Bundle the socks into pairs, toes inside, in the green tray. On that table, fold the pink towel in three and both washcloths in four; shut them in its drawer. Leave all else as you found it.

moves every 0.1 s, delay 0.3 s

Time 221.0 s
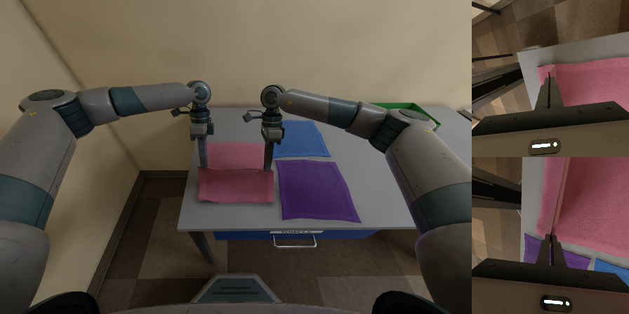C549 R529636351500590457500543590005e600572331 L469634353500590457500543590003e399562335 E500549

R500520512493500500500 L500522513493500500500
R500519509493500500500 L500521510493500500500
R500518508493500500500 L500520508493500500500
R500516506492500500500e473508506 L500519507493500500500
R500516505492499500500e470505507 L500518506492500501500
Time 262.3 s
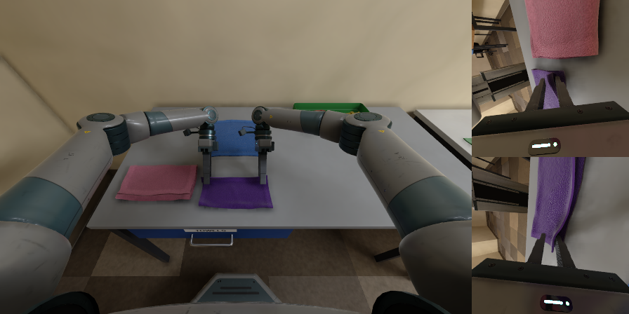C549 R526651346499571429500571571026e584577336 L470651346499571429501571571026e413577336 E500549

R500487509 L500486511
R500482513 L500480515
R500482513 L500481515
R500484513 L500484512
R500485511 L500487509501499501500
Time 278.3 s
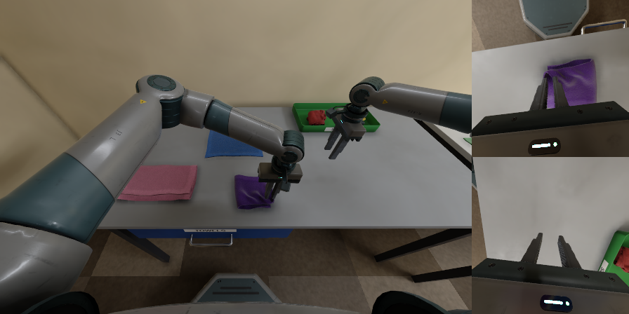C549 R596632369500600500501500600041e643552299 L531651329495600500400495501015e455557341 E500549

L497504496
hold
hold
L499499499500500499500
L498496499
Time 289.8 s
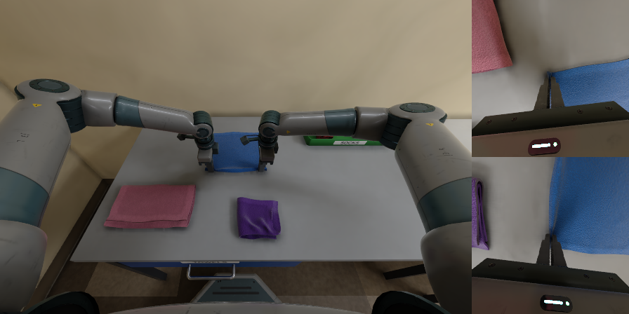C549 R528655367500600506501494600004e604566331 L472655366500600506501494600005e398553335 E500549

R501469491497500500500e501481501 L500470491497500500500
R501472490497500500500e502485500 L500473491497500500500
R500474490497500500500 L500474490497500500500
R500476489497500500500 L500476489497500500500
R500477487497500500500 L500477488497500500500
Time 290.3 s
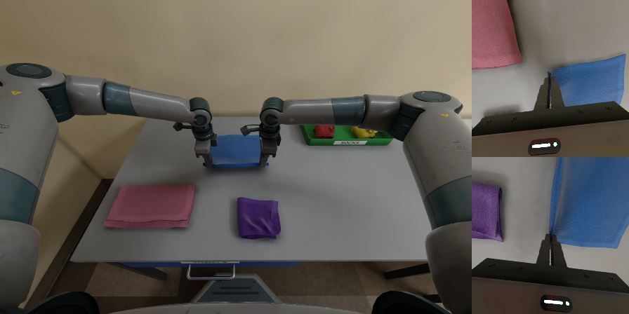C549 R528642364500600502501498600004e605558331 L472642363500600502501498600005e396545334 E500549

R500478486497500500500 L499478487497500501500
R500479485497500500500 L500479485497500501500
R500480483497500499500 L500480483497500500500
R500481482497500499500 L500481482497500500500
R500481481497500500500 L500481481497500500500
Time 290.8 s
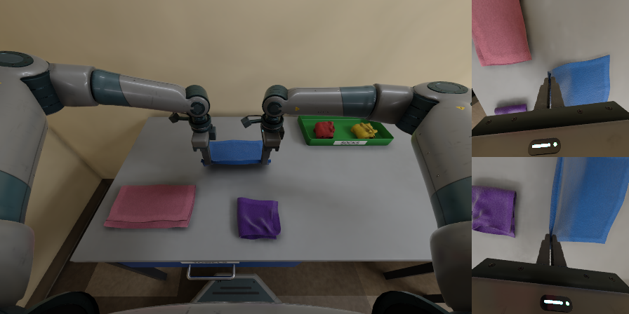C549 R528633359500600499501501600004e607553330 L472632359500600499501501600005e395539332 E500549

R500481480497500500500 L500481480497500500500
R500482478497500500500 L500482479497500500500
R500484477497500500500 L500484477497500500500
R500485476497500500500 L499485477497500500500
R500486475497500500500 L499486475497500500500e499491497
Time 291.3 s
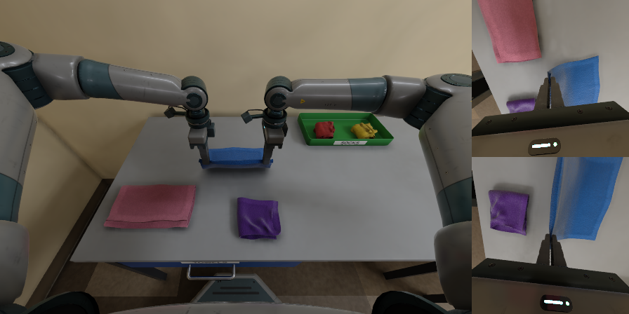C549 R527625352500600495501505600004e608549329 L472625352500600495501505600005e392535331 E500549

R500487474497500500500 L500487474497500500500
R500489474497500500500 L500489474497500500500
R501492481 L500492481
R500496489498500500500
hold
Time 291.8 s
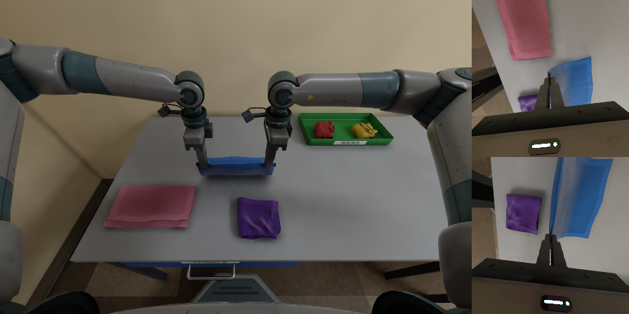C549 R527619342500600492501508600004e610547328 L471619342500600491501509600004e391531329 E500549

hold
L500500499499500501500
hold
hold
hold
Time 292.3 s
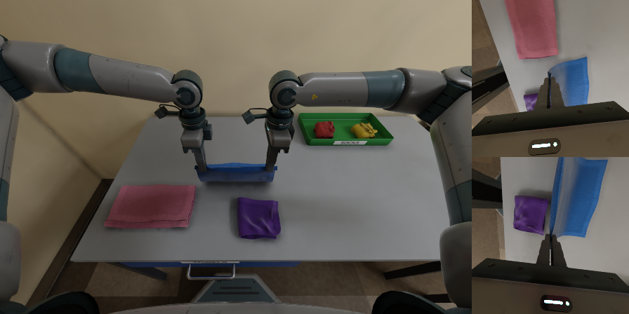C549 R527618338500599490501510599004e610546328 L471617339500599490501510599004e390531329 E500549

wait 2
R500500499499500500500 L500500499
R500509500498500500500e496504502 L500509500498500500500
R500518501497500500500 L499518501497500500500
R500524503496500500500 L499524502496500500500
R499524505495500500500 L499524504495500499500
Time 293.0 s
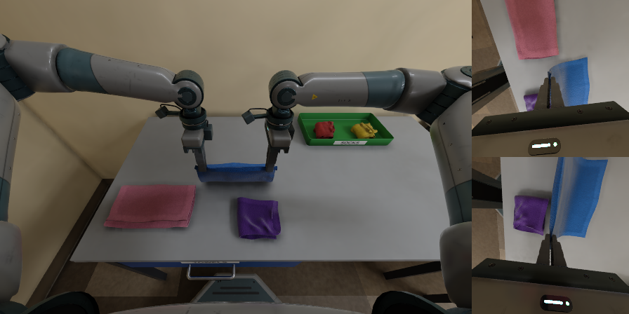C549 R527618338500599489501511599004e610547328 L471618339500599490501510599004e391531329 E500549

R500521508495500500500 L499521507495500500500
R500517510494500500500 L499518509494500500500
R500514513494500500500 L500515513494500500500
R500512516493500500500 L500513516493500500500
R500512517493500500500 L500512518493500500500
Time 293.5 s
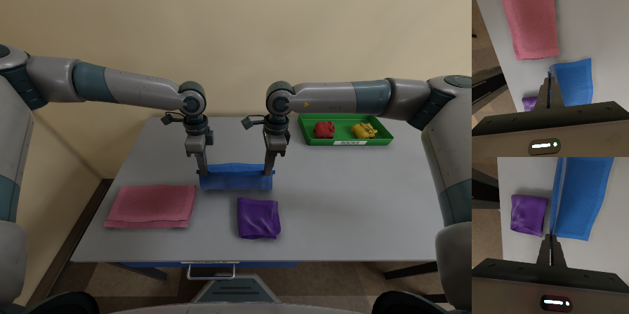C549 R527627341500599483501517599004e608553329 L471627341500599483501517599004e392539331 E500549

R500511518493500500500 L500511518493500500500e513512507
R500511517493500500500 L500511517493500500500
R500510517492500499500 L500510517492500500500
R500510517492500500500 L500509516492500500500
R500509517492500500500 L500509516491500500500
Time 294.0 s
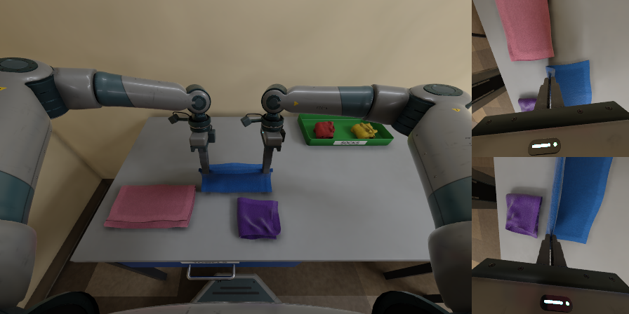C549 R527633348499596473501527596004e604558332 L471633348500596473501527596004e397545334 E500549

R500510516492500500500 L500509516492500500500
R500510515492500500500 L500511515491500500500
R500511514491500500500 L500512514492500500500
R500513513491500500500 L500513512492500500500
R500515511491500499500 L500514512492500500500
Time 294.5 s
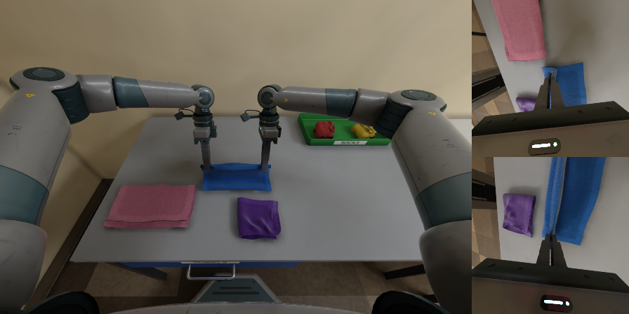C549 R527637355499592461501539592004e596562334 L471637355500592461501539592004e404552337 E500549

R500516510492500499500 L500515511491500500500
R500516509492500500500 L499516510491500501500
R501515508492500500500 L500516508492500501500
R500514508492500500500 L500514507492500501500
R501513506492499500500 L500513505492500500500
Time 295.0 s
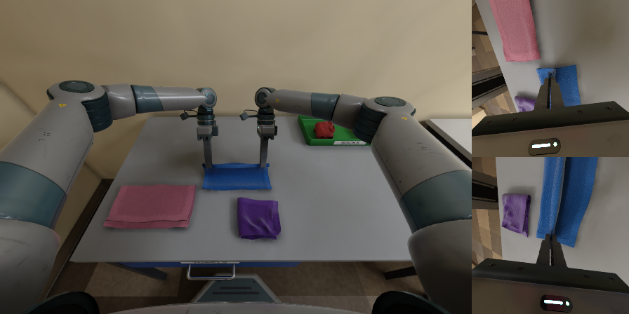C549 R527643361500586450501550586004e587568337 L472643361500586450501550586004e413560339 E500549

R500513505492499499500 L500512505492501500500
R500511504492500500500 L499512504492501500500
R500511503492500499500 L500511503492501500500
R501509502492500500500 L500509501492500500500
R500506500 L500505500
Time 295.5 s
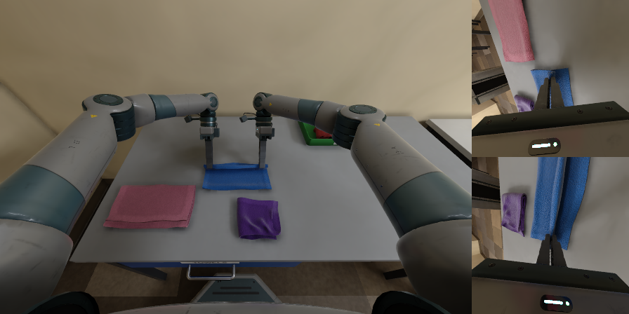C549 R527650365499580439501561580004e575575338 L472650364500580439501561580004e424569340 E500549

hold
L500500498
hold
hold
hold
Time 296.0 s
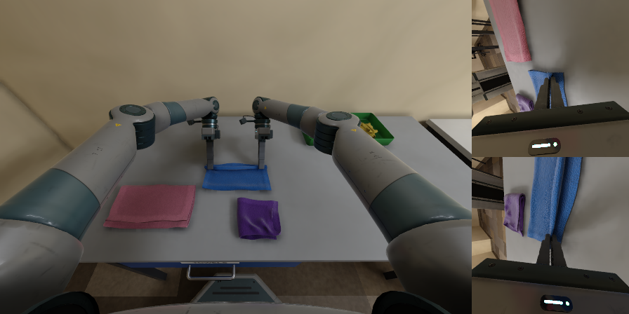C549 R527653366499574433501567574004e567578338 L472653365500574433501567574004e431574340 E500549

R500499498499500500500
hold
hold
L499499497
hold
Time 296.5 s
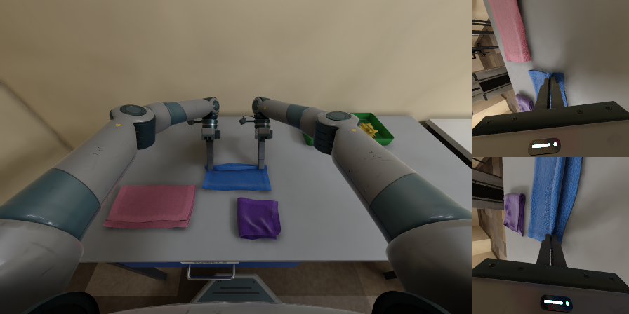C549 R527653366499574433501567574004e566578338 L472653365500574433501567574004e431574340 E500549

hold
hold
R501497498500500500510 L500497498500500500510
R501496498500500500514 L500496498500500500513
R501495498 L500495498
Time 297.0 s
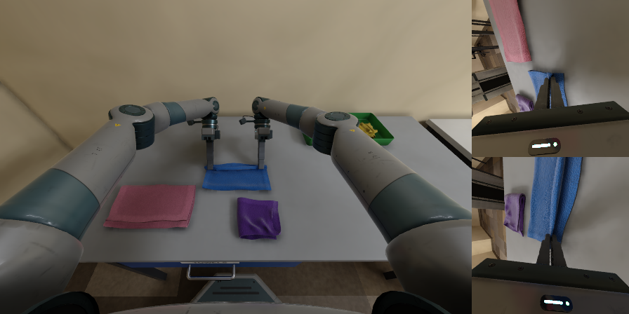C549 R527653366499574433501567574004e566578338 L471653365500574433501567574004e431574340 E500549

R500497498500500500508 L500496498500500500509
R500496498 L500495498
R500496498 L500496498e506498502
hold
hold
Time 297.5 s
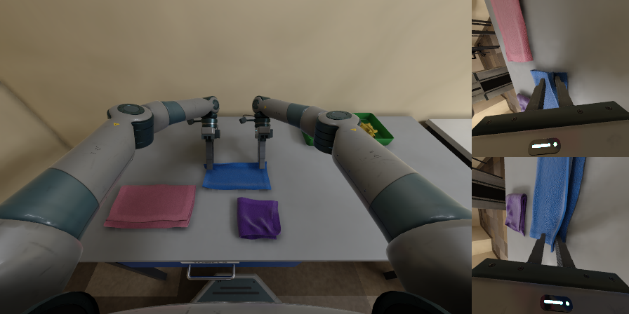C549 R527652366499574433501567574026e567578339 L471652365500574433501567574026e430573340 E500549

hold
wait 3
R500499497
hold
hold
hold
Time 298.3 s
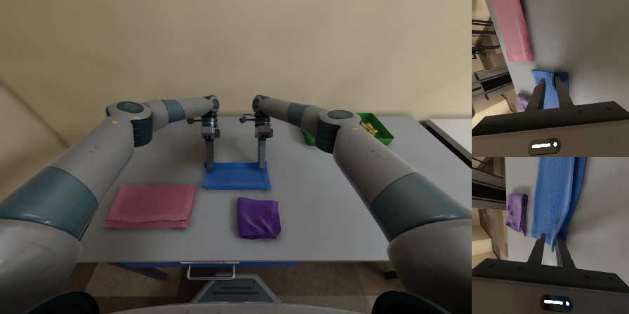C549 R527651365499574433501567574026e568577338 L472651365500574433501567574026e430572340 E500549

hold
R500492503 L500493504
R500486508 L500487509
R500481512 L500483512
R501481512 L499483512
R501484509 L499485509
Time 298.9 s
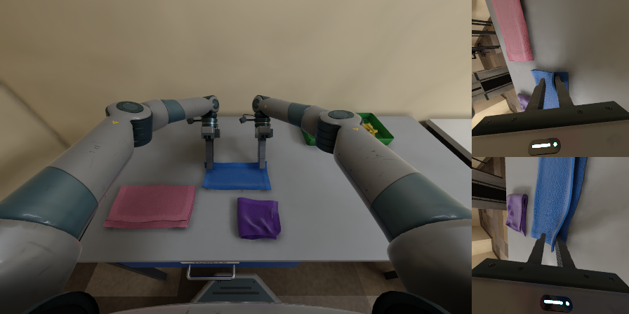C549 R527650366499574433501567574026e567576339 L471650366500574433501567574026e432571341 E500549

R500488506501499500500 L500486506
R500493502503493502500 L499488502503500501500
R498496500505487504503 L498489499506500501504
R496498498506482505500 L494490498509500500500
R494498497507481506500 L491490496509500500500
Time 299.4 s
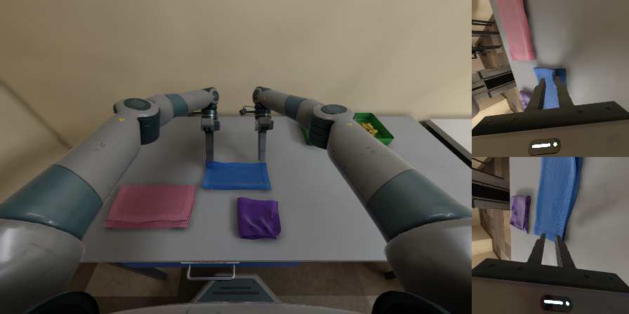C549 R527644371499574433500567574026e562573340 L472644370500574433501567574026e436569341 E500549

R492499497507481507500 L489490496510500499500e466481498
R491499498507481507500 L487491494509500500504e466480495
R488499498506480507500 L484491494510500500500e464481494
R485499497506480507500 L481491493509500500500e464484492
R483499497507480507500e494498502 L477491492509500499500e462484491
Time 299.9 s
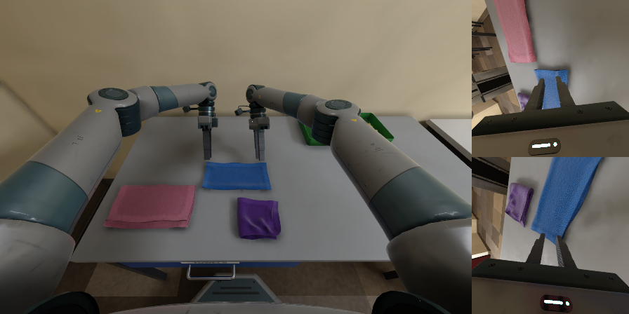C549 R525643371509580441475559577029e565570340 L469640370499582443501557582034e420560341 E500549

R481499496507481507500e496493501 L474492491509500499503
R480499496507481507500e495492501 L471492490509500500500
R478499495507481507500 L470493490509500500500
R475500495507480507500 L468493488509500500500
R474500494507480507503 L465493487509500500504
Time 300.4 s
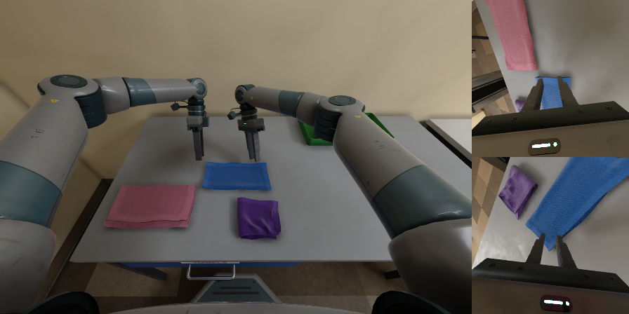C549 R519644370516587453448548571029e565567341 L460637367500589455501545589037e403552336 E500549

R472499494506480507500 L462493485510500500500
R470499493506481507500 L460493484510500500500e455488473
R468499492506481507500 L458494482509500500500
R467500491507481507500 L456494481509500500504
R466500490507480507500 L453495479509500500500
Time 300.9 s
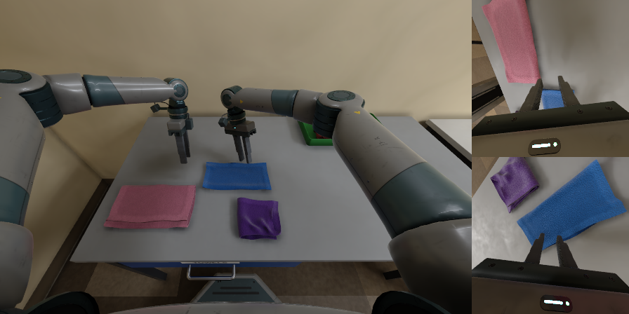C549 R508644369519593467425535556032e562565341 L445635363500595468501532595041e383547327 E500549

R464500489507480507500 L452495478509500500500
R462500488507481507500 L449496476509500500500e453498454
R460500487507481507503 L448496475509500500503e454497449
R459501486506481507500 L445496472509500500500
R458501484506480507500 L443497470509500501500
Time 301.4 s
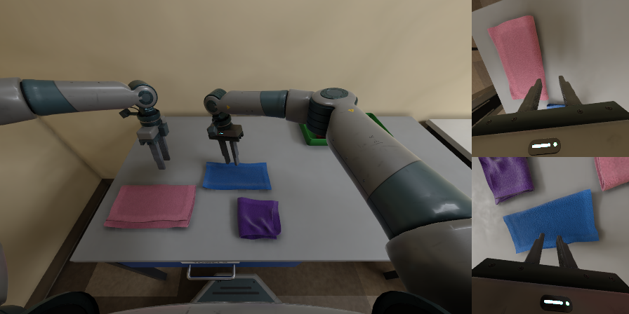C549 R493644365518597482409523535032e557563341 L425633355500598482501518598045e362544310 E500549

R456500483507480507500 L441497468509500501500
R458500483507481507500 L443498468509500501500
R470501487505487505500 L460499476
R485500493 L480499487503500500503
hold
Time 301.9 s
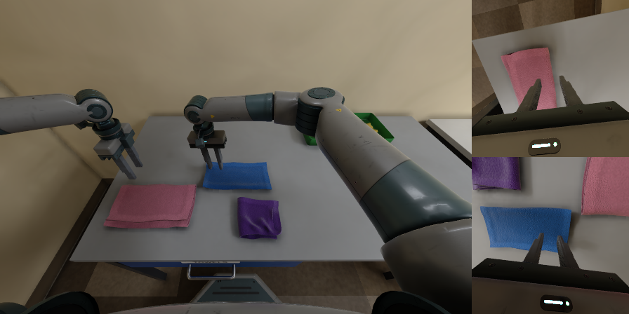C549 R475644360511599496401511509035e548563341 L401632344500600496501504600048e343546282 E500549

L501499500
hold
hold
hold
hold
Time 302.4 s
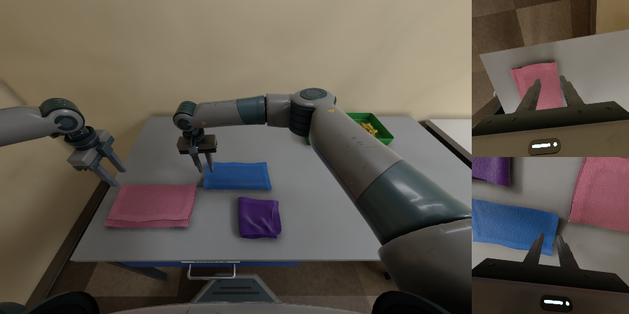C549 R469645358508600500400508501035e546563341 L394632340500600500501500600051e340547275 E500549

hold
hold
hold
hold
R502499500 L502498500
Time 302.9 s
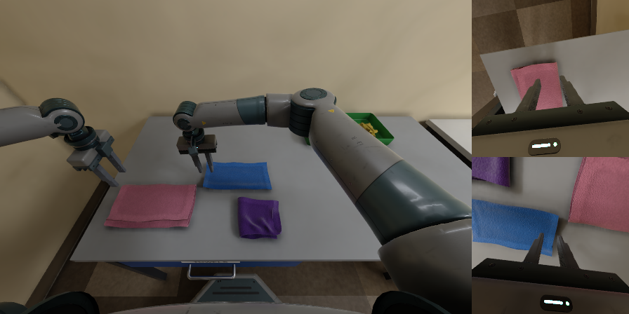C549 R469645358508600500400508501035e546563341 L394632340500600500501500600051e340547276 E500549

hold
hold
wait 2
R500507501
R500514502
R500520503
